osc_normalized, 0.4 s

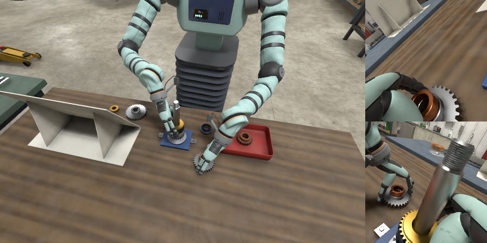R 528 -26 90, -11 40 -91, 97 26 0, 51, tips 13 7 104, 18 72 105, 3 71 105. L 608 112 14, -4 -17 -98, -97 26 0, 81, tips 13 8 104, 18 -85 105, 3 -87 105. Base. Camera 950 115 625, -63 -17 -76, -27 96 1

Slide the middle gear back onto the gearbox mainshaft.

[0.000, 0.000, 0.000, 0.000, 0.000, 0.000, -0.42, -0.003, -0.081, 0.006, 0.005, 0.060, 0.003, -0.003, 0.043, 0.001, 0.000, 0.000, 0.000, 0.000, 0.000, 0.000, -0.51, 0.004, -0.105, 0.013, -0.006, 0.046, 0.010, 0.001, 0.008, 0.005, 0.000, 0.000, 0.000]
